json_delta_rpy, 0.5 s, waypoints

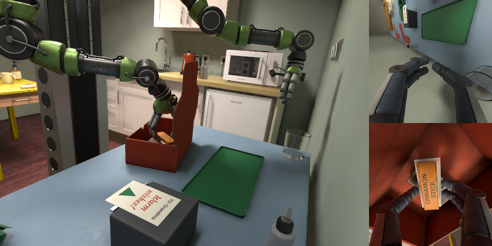R 331 42 63, 4 0 -100, -45 -89 -1, 44, tips 0 -31 145, 12 30 146, -12 30 147. L 678 270 230, 0 -79 -61, 0 61 -79, 5, tips 0 12 145, 12 -10 147, -12 -11 147. Base. Camera 748 -566 358, -46 83 -31, 86 51 7

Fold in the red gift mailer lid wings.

{"right": {"position": {"x": -2.4, "y": -8.8, "z": 43.4}, "rotation": {"roll": -0.8, "pitch": -1.2, "yaw": 2.8}, "grip": 0.23, "thumb": {"thumb_x": 0.0, "thumb_y": 10.0, "thumb_z": 0.0}, "index": {"index_x": 0.0, "index_y": -9.4, "index_z": 0.0}, "middle": {"middle_x": 0.0, "middle_y": -9.9, "middle_z": -0.1}}, "left": {"position": {"x": -0.1, "y": 0.0, "z": 0.0}, "thumb": {"thumb_x": 0.0, "thumb_y": -0.1, "thumb_z": 0.0}, "index": {"index_x": 0.0, "index_y": 0.3, "index_z": 0.5}, "middle": {"middle_x": 0.0, "middle_y": 0.1, "middle_z": 0.0}}, "base": {"forward": -0.1, "left": 0.2, "turn_left": 0.0}}
